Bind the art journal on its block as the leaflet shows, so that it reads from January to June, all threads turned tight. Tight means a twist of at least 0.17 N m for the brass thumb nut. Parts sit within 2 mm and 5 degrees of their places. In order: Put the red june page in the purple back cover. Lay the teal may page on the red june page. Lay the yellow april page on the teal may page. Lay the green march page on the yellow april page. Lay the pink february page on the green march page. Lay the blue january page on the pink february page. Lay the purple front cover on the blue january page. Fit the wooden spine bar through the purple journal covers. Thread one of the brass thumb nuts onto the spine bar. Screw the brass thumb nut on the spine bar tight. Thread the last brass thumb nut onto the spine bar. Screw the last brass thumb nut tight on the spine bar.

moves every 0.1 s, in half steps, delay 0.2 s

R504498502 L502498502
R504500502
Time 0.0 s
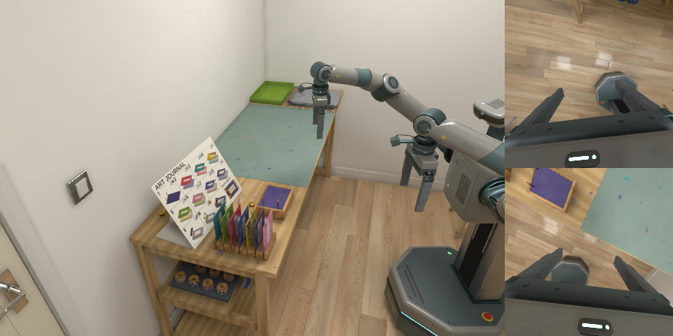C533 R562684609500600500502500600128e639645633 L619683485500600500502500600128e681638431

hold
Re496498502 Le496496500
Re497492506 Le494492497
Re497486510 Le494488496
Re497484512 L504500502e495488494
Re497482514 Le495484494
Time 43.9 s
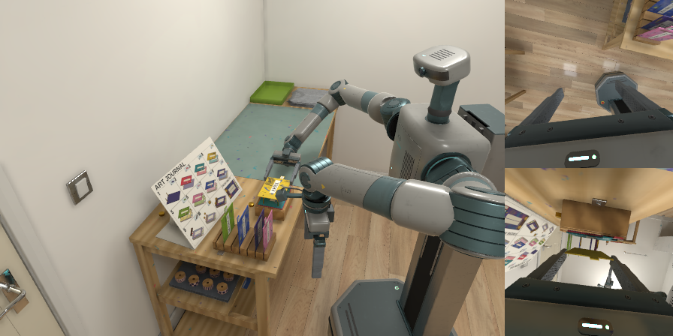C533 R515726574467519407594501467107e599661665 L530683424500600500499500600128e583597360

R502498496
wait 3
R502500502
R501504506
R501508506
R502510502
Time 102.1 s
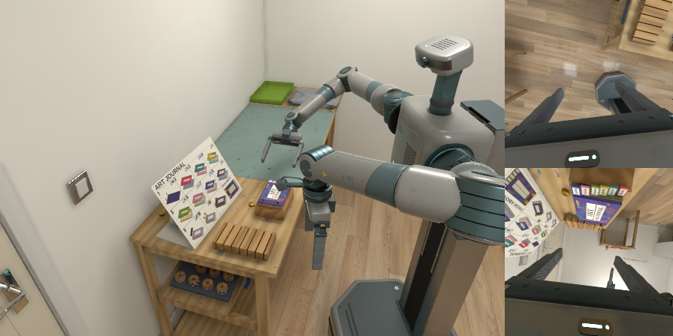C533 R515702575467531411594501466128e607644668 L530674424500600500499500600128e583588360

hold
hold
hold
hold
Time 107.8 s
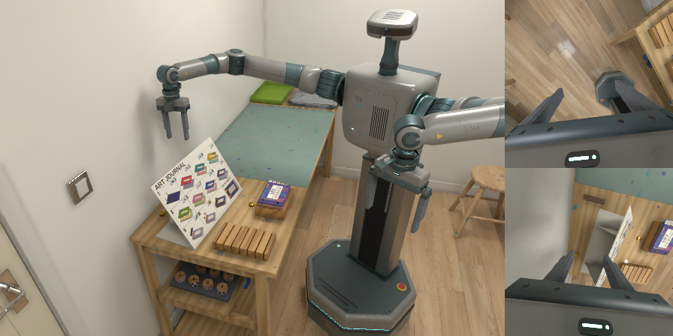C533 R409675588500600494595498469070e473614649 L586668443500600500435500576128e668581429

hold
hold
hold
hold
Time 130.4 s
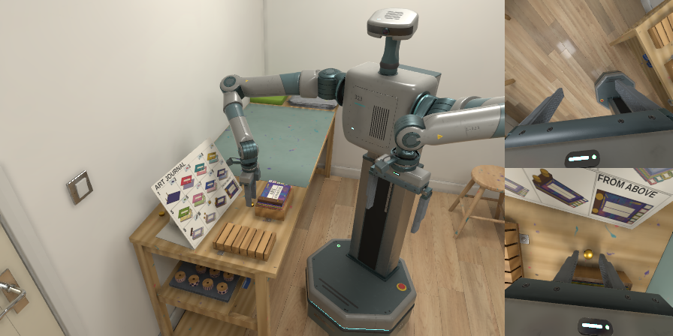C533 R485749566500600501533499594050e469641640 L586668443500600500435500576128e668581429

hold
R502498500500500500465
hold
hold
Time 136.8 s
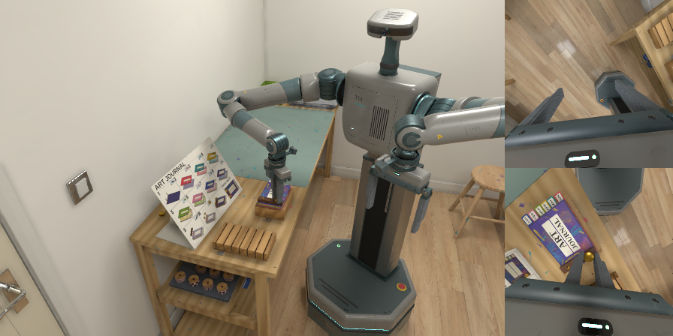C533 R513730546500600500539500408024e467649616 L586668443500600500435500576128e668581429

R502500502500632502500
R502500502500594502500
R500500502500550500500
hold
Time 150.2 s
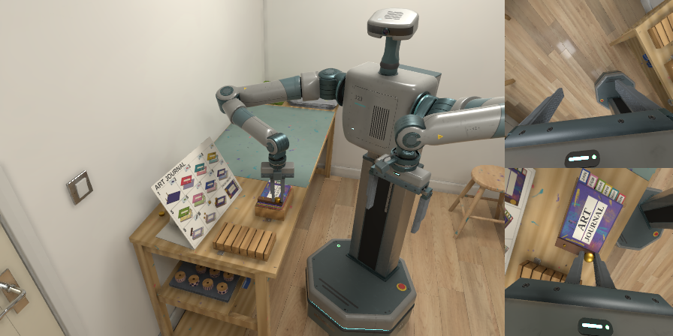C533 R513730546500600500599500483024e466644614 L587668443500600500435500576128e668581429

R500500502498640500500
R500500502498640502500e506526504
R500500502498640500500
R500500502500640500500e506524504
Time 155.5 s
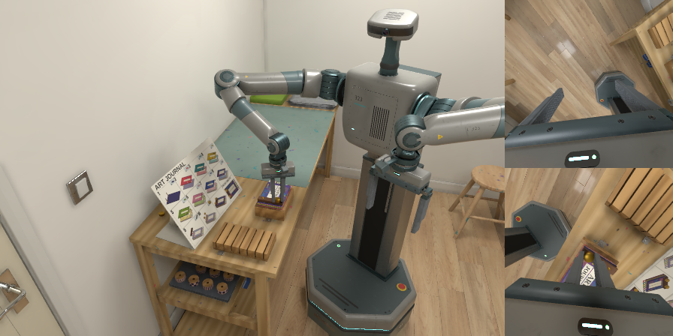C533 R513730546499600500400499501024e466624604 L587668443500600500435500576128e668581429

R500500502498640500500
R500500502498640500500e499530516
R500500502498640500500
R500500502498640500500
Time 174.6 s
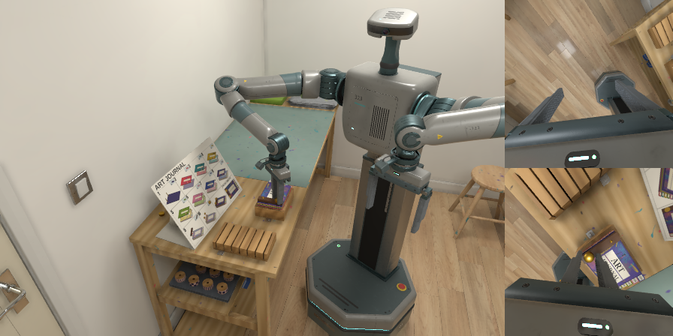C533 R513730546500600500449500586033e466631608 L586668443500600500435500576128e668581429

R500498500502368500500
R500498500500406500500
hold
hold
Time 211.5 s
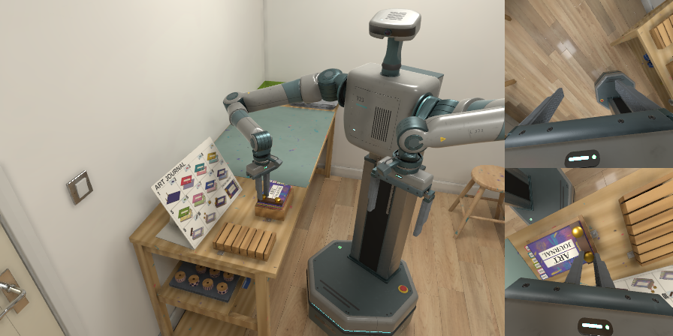C533 R498730551500600500422500438024e472658632 L587668440500600500435500576128e669581425

hold
hold
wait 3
R500500502500456500500
R500500500500410500500
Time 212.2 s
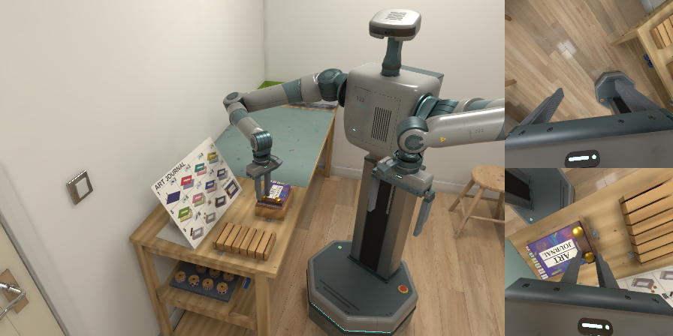C533 R498730551500600500422500438034e472658632 L587668440500600500435500576128e669581425

R502498500500372500500e492478495
R502498500500362500500
R502498502500360500500
R502498502500362500500
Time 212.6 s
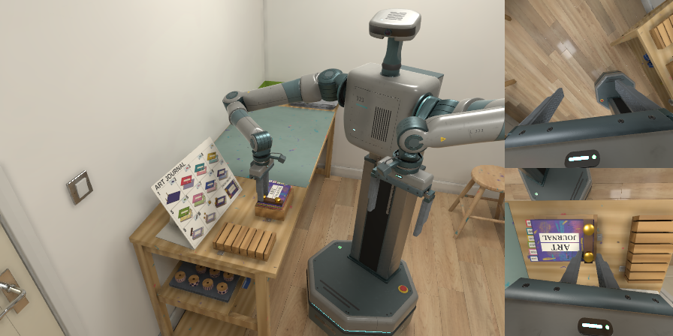C533 R498730551500600500462500407034e472656632 L587668440500600500435500576128e669581425

R502498502500362500500e494480496
R502498502500360500500
R502498502500360500500
R502498500498360500500
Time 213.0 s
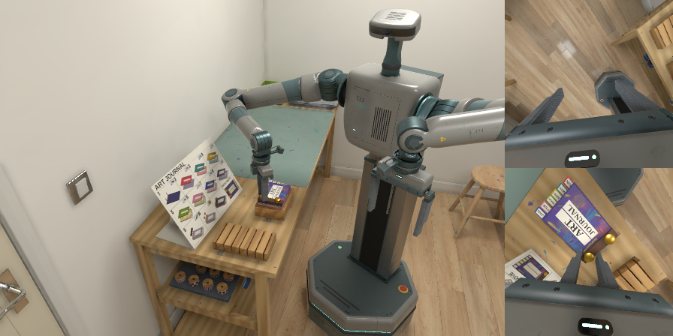C533 R498730551500600500542500409034e471653631 L587668440500600500435500576128e669581425

R502498502500362500500e494480496
R500498502500362500500
R500498502500360500500
R502498500500360500500e495480494
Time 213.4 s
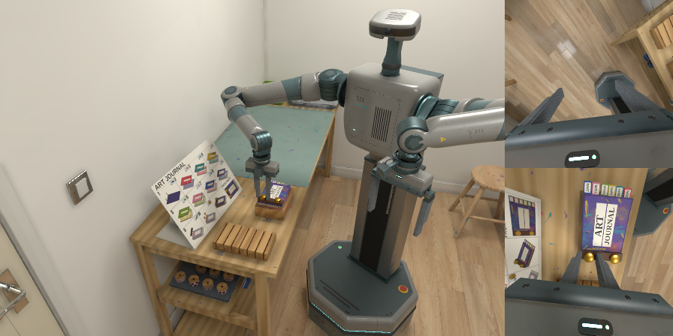C533 R498730552500600500595500469034e470650631 L587668440500600500435500576128e669581425

R502498500500360500500
R502498500500362500500
R502498502500362500500
R502500502500360500500e497482494
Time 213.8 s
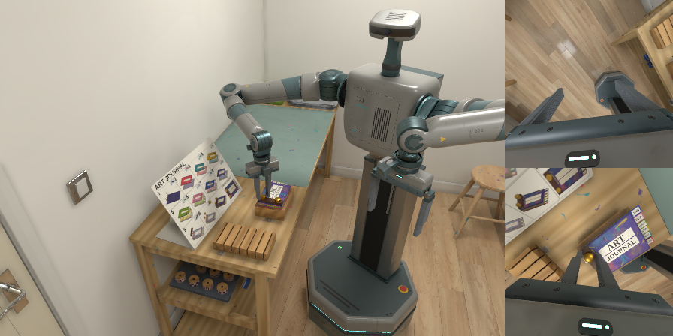C533 R498730551500600500587500549034e469646630 L587668440500600500435500576128e669581426

R502498502500360500500
R502498502500360500500
R500498502500362500500e497480492
R502498502500360500500
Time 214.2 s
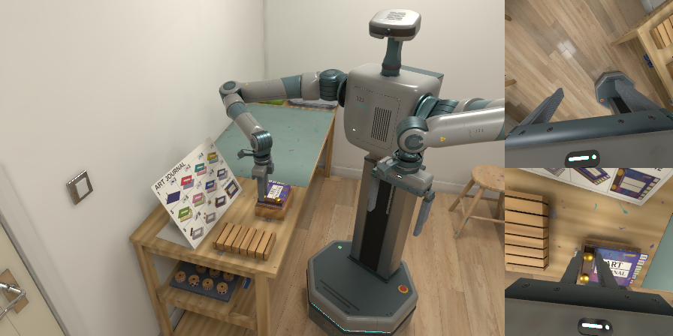C533 R498730551500600500523500597034e469644629 L587668440500600500435500576128e669581426

R502498500500360500500
R502498500500360500500
R502500500500362502500e497482488
R500498500500362502500
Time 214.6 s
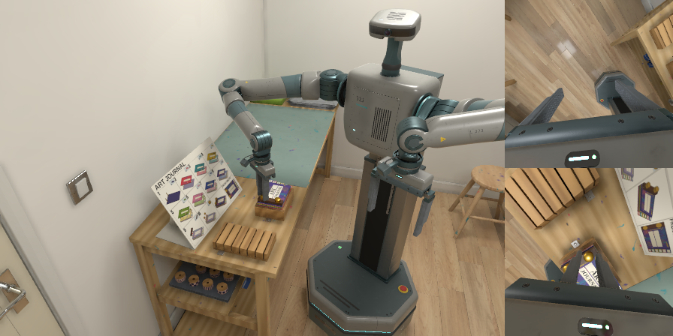C533 R498730551500600500444500583034e468641628 L587668440500600500435500576128e669581426

R500498502500360502500
R502498502500368500500
R502498502500406500500
Re499490492
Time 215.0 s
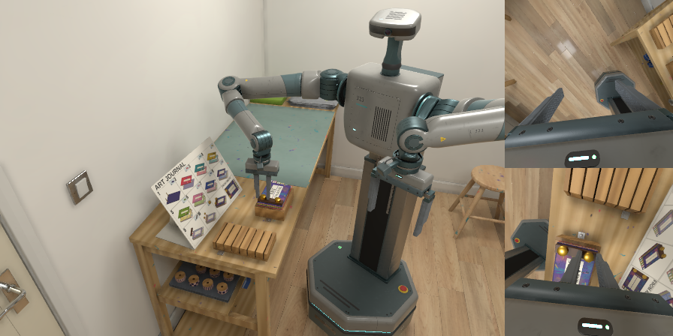C533 R498730551500600500401500515034e468638627 L587668440500600500435500576128e669581425

R500498502500484500500
R500498502500496500481
hold
hold
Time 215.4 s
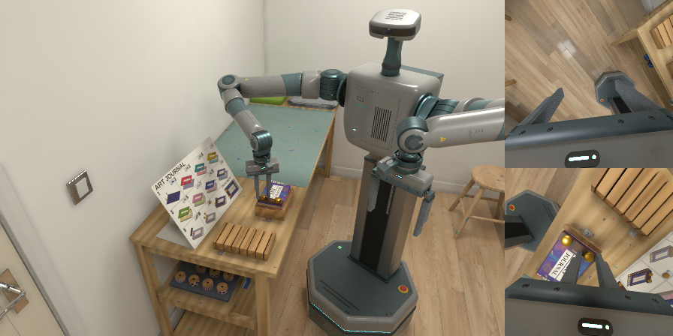C533 R498730551500600500401500484034e468636627 L587668440500600500435500576128e669581425

hold
R502500502500508500500
R502500502500548500500
R502500502500592500500
R502500502500624500500
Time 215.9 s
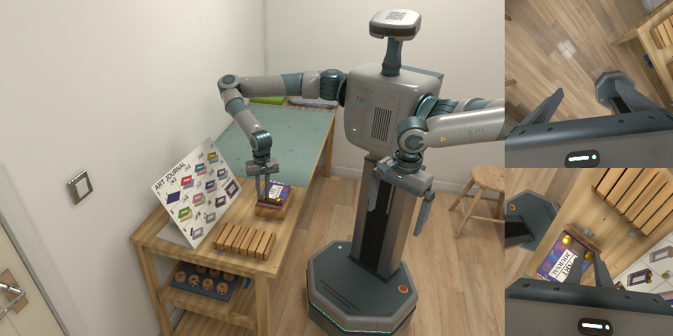C533 R498730551500600500401500484024e468636627 L587668440500600500435500576128e669581425

R502500502500636500500e502518500
R502500502500638500500
R500500502500640500500
R500500502500640500500e502516502
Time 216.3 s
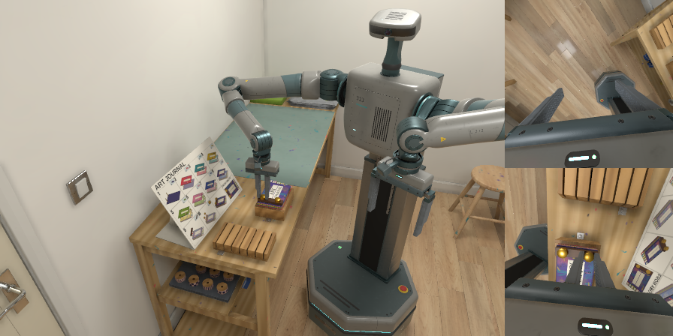C533 R498730551500600500410500544024e468639628 L587668440500600500435500576128e669581425

R500500502500640500500
R500500502500640500500
R500500502500640500500
R500500502500640500500e502518504
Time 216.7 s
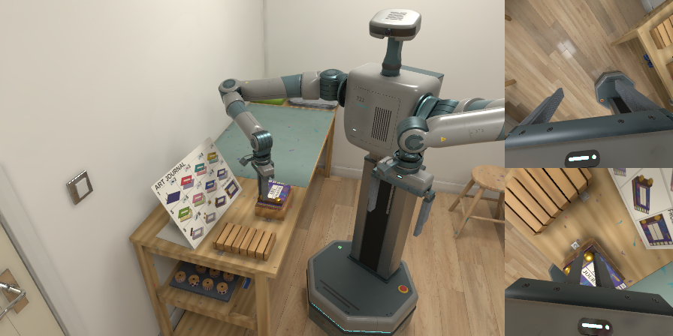C533 R498730551500600500472500596024e469641628 L587668440500600500435500576128e669581425

R500500502498640500500
R500500502498640500500
R500500502500640500500e502514504
R500500502500640500500
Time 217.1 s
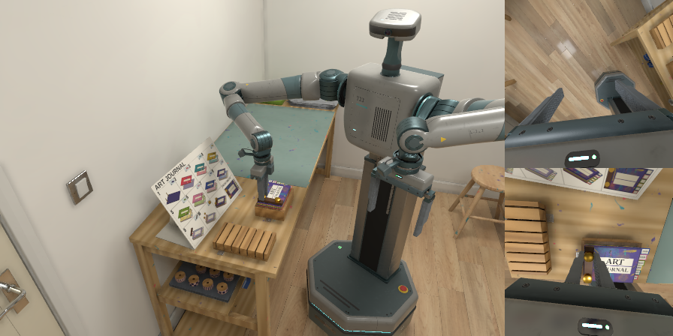C533 R498730551500600500551500586024e469645629 L587668440500600500435500576128e669581425

R500500504500640500500
R502500504500640500500
R502500504500640500500e504518502
R502500504500640500500
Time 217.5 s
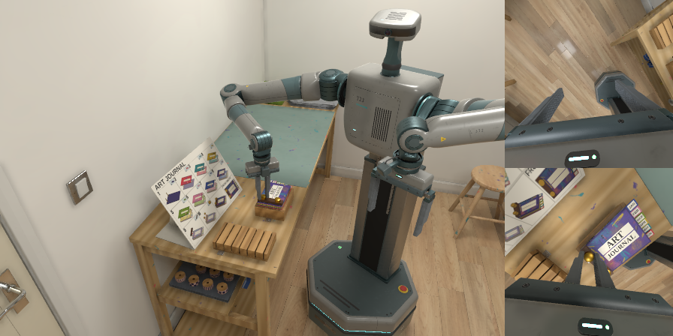C533 R498730551500600500598500520024e470647630 L587668440500600500435500576128e669581426

R502500502500638500500
R502500502500638500500e504520500
R502500502500640500500
R502500502498640500500e504516502
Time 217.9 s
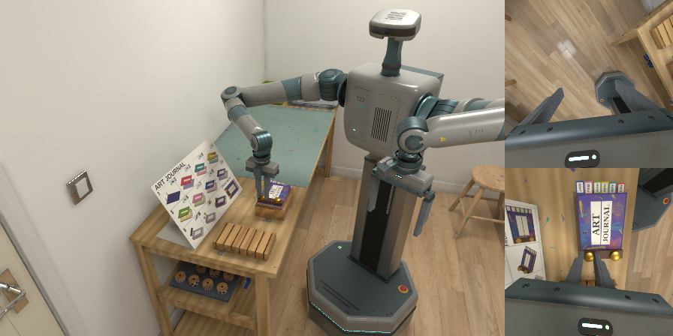C533 R498730551500600500581500441024e470651631 L587668440500600500435500576128e669581425

R502500502498640500500
R502500502498640500500
R502500502500640498500e504516502
R502500502500640498500
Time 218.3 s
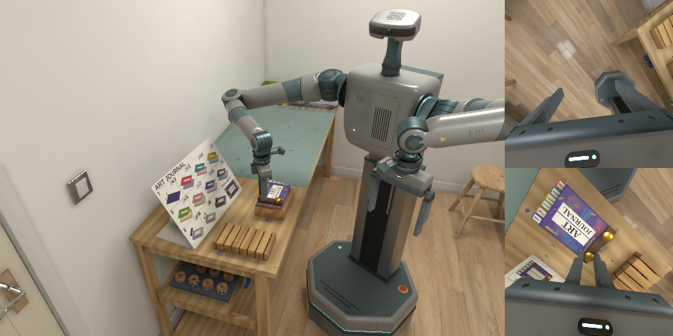C533 R498730551499600500512500401024e471654632 L587668440500600500435500576128e669581426

R502500502500632500500
R502500500500594500500
R502500500500550500500
hold
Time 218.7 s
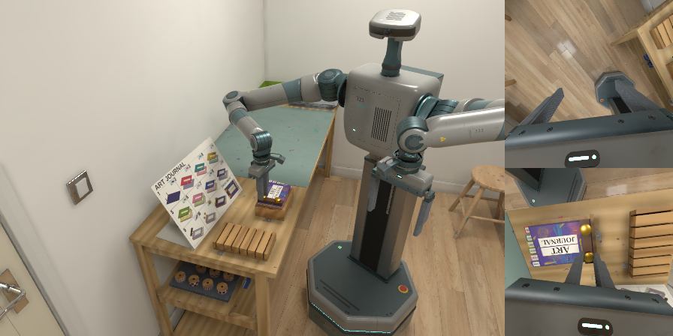C533 R498730551500600500436500424024e472657632 L587668440500600500435500576128e669581426

hold
hold
R502498500500452500510
R502498500500406500509e494482496
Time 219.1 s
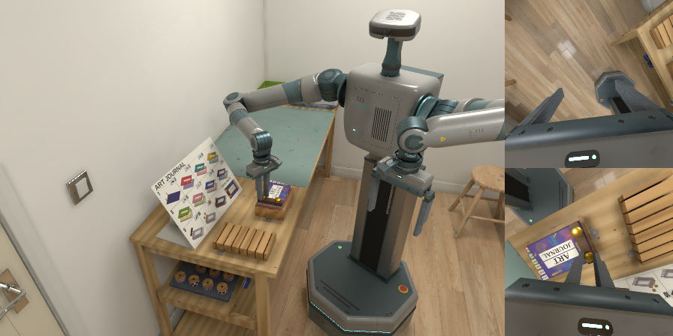C533 R498730552500600500420500440024e472658632 L587668440500600500435500576128e669581426

R502498500500370500500
R500498502500362500500
R502498502500362500500
R502498502500360500500e494482496
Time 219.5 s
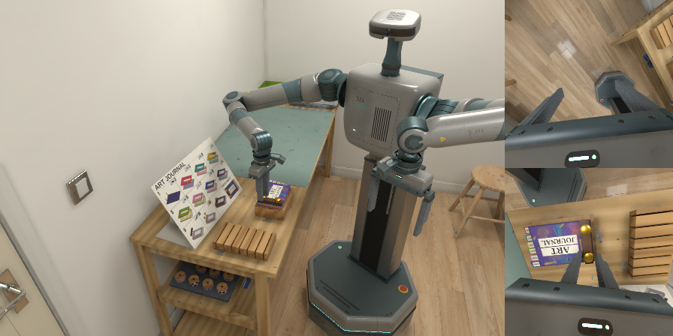C533 R498730551500600500452500412033e472656632 L587668440500600500435500576128e669581426

R502498502500360500500
R500498502500360500500
R502498502500360500500e494480496
R500498500500360500500
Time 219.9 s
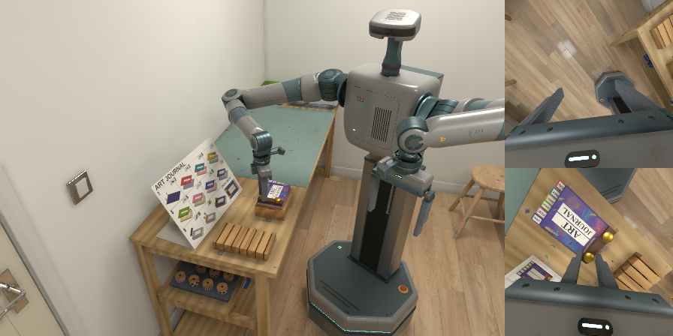C533 R498730551500600500532500405033e471653631 L587668440500600500435500576128e669581426

R502498500500360500500
R502498500500360500500e494480496
R502500502500360500500
R502498502500360500500
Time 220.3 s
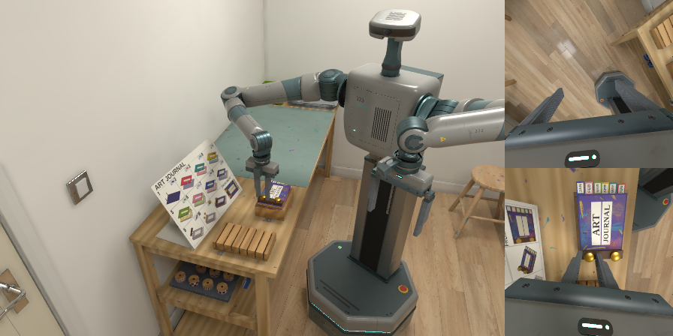C533 R498730551500600500591500460033e470650631 L587668440500600500435500576128e669581426

R500500502500360500500e497484494
R502498500500360500500
R500498500500360500500
R502498502500360500500e497482492
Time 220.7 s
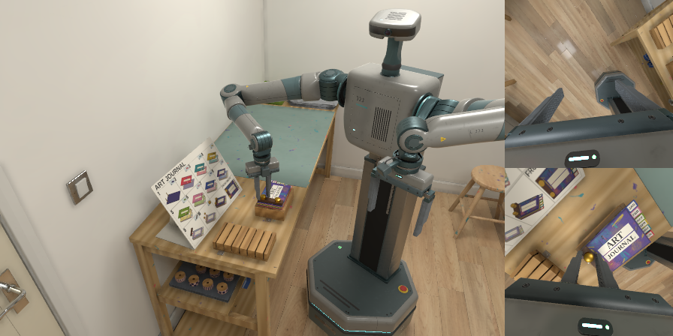C533 R498730552500600500592500540033e470647630 L587668440500600500435500576128e669581426

R502498502500362500500
R502498502500362500500
R502498500500360500500e497482490
R502498500500360500500
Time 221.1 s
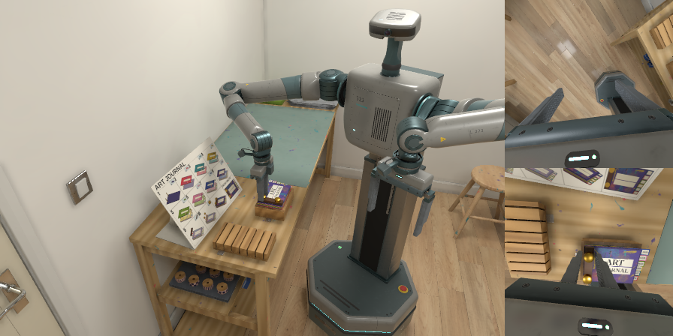C533 R498730551500600500532500595033e469644629 L587668440500600500435500576128e669581426

R502498500500360500500e495474492
R502498502500360500500
R500498502500360500500
R500498502500360502500
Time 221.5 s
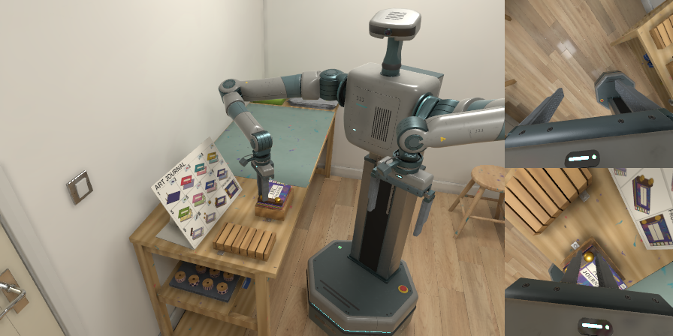C533 R498730551500600500452500588033e468641628 L587668440500600500435500576128e669581425

R500500502500360502500e497480490
R502498500500368502500
R502498500500406500500
hold
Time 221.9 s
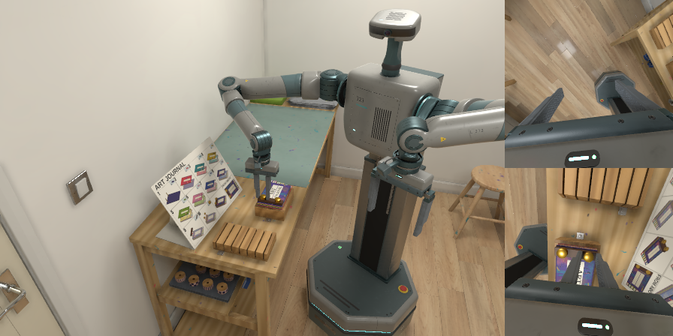C533 R498730552500600499403500524033e468638627 L587668440500600500435500576128e669581426

R502498502500484500500
R502498502500498500482
hold
hold
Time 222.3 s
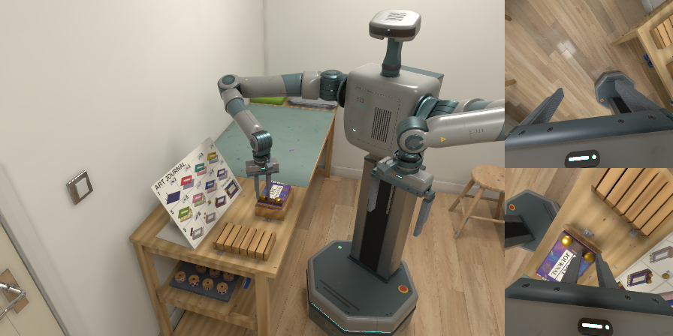C533 R498730551500600499401500483033e468636627 L587668440500600500435500576128e669582426

hold
R500500502500508500500
R500500502500546500500
R500500502500590500500
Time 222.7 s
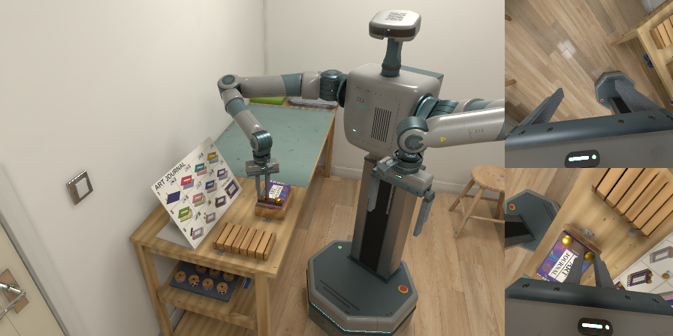C533 R498730551500600500401500483024e468636626 L587668440500600500435500576128e669582426

R500500502500622500500e502516502
R502500502500636500500
R502500502500638500500
R502500502500640500500
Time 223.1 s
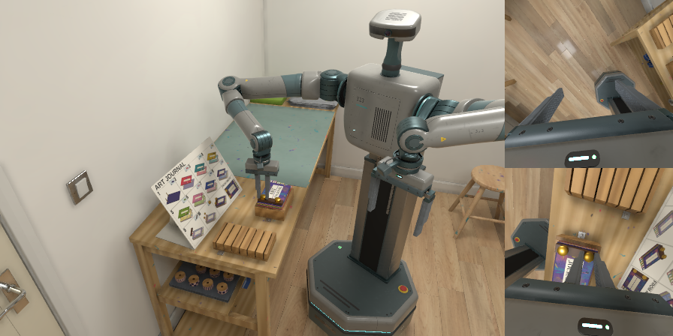C533 R498730551500600500406500534024e468638627 L587668440500600500435500576128e669582426

R502500502500640500500e502518502
R500500502500640500500
R500500502500640500500
R500500502500640500500e502516504
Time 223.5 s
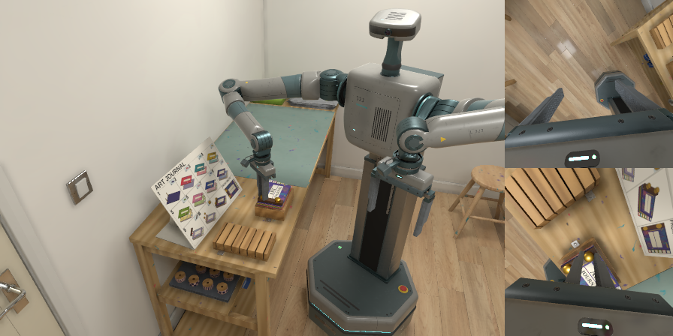C533 R498730551500600500461500592024e468641628 L587668440500600500435500576128e669581425

R500500502498640500500
R500500502498640500500
R500500502498640500500
R500500502500640500500e502514502
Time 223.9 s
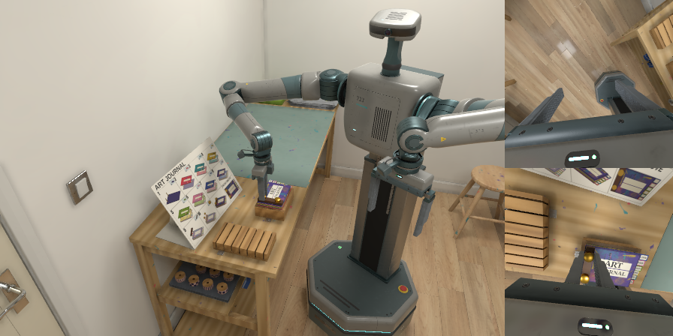C533 R498730551500600500541500591024e469644629 L587668440500600500435500576128e669581425

R500500502500640500500
R502500502500640500500
R502500502500640500500
R502500502500640500500
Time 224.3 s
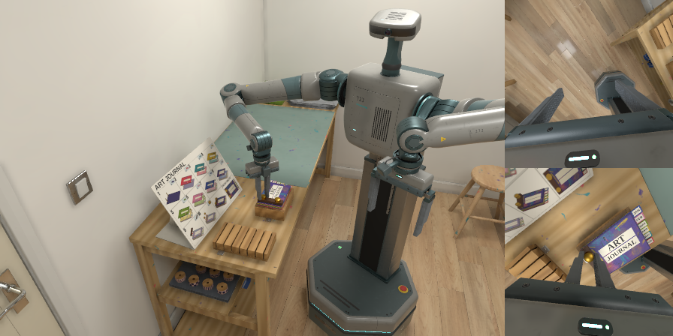C533 R498730551500600500595500531024e469646630 L587668440500600500435500576128e669581425

R502500502500640500500e502514502
R502500502500640500500
R502500502500640500500
R502500502500640500500
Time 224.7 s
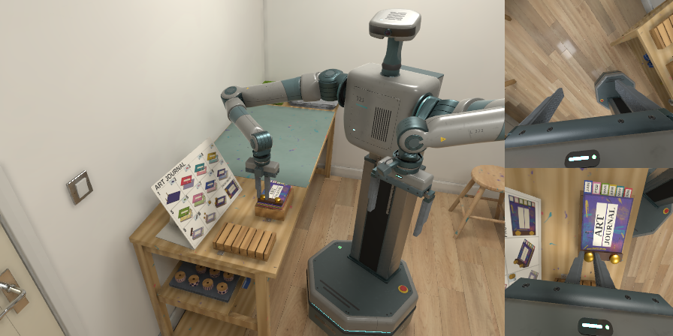C533 R498730551500600500587500451024e470650631 L587668440500600500435500576128e669581425

R502500502498638500500
R502500502498638500500e506518503
R502500502500640500500
R502500502500640500500
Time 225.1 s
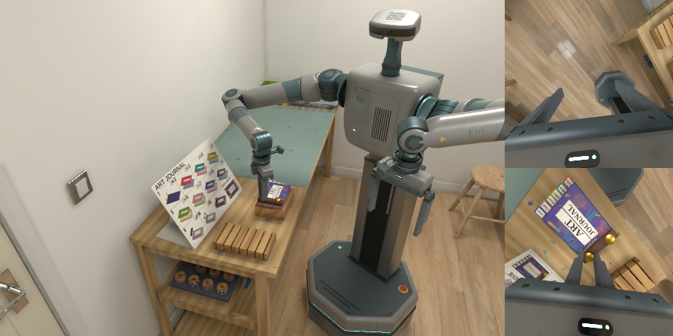C533 R498730551500600500523500403024e471653631 L587668440500600500435500576128e669581426

R502500502500640500500e504518500
R502500502500632500500
R500500502500594500500
R500500502500550500500
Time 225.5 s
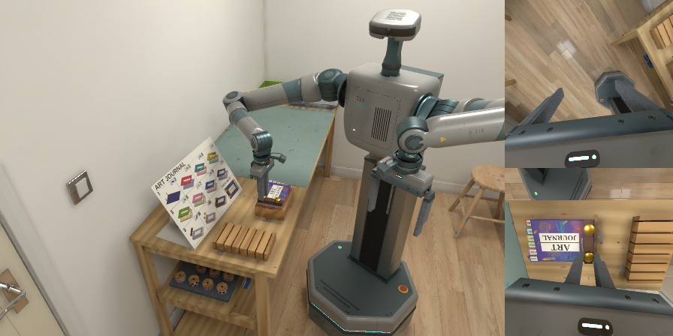C533 R498730551500600500444500417024e472657632 L587668440500600500435500576128e669581426

hold
hold
hold
R502498500500454500510
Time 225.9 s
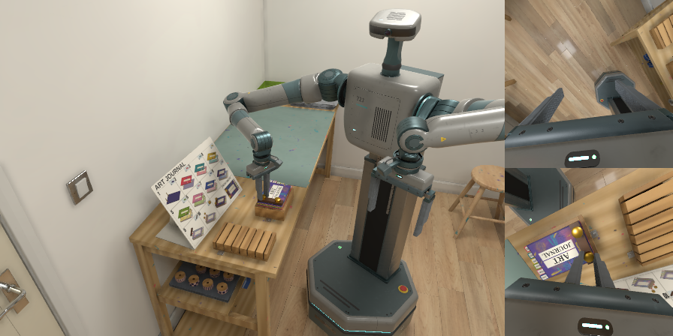C533 R498730551500600500421500439024e472658632 L587668440500600500435500576128e669581426

R502498500500408500509
R502498500500372500500e495482494
R500498502500362500500
R500498502500360500500
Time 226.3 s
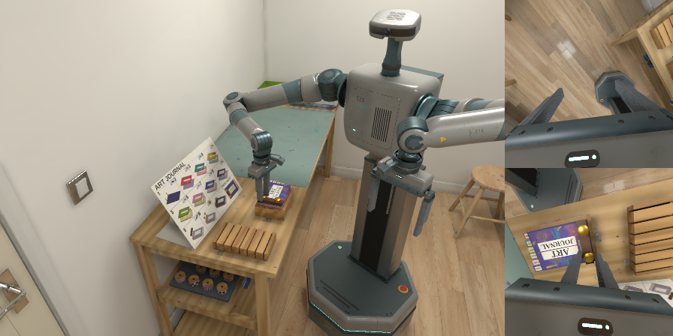C533 R498730551500600500444500417033e472658632 L587668440500600500435500576128e669581426

R502498502500360500500e495480494
R502498500500360500500
R502500502500362500500
R502500502500362500500e494480496
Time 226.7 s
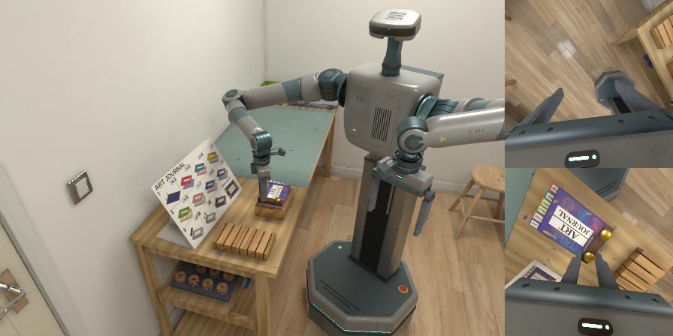C533 R498730551500600500523500403033e471654632 L587668440500600500435500576128e669581425

R502498502500360500500
R502498502500360500500
R502498500500360500500e495480494
R502498500500360500500
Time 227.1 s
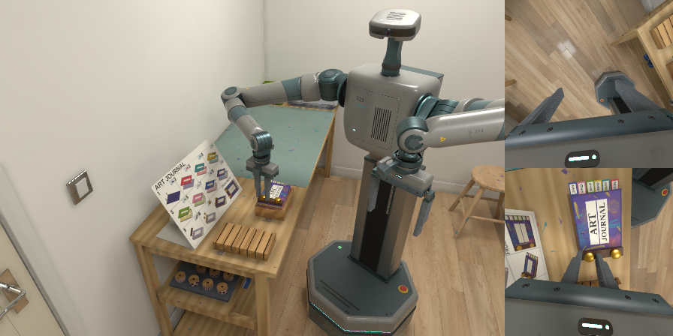C533 R498730551500600500587500451033e470651631 L587668440500600500435500576128e669581426

R500498500500360500500
R500498502500360500500
R502498502500362500500e497482492
R502498502500362500500
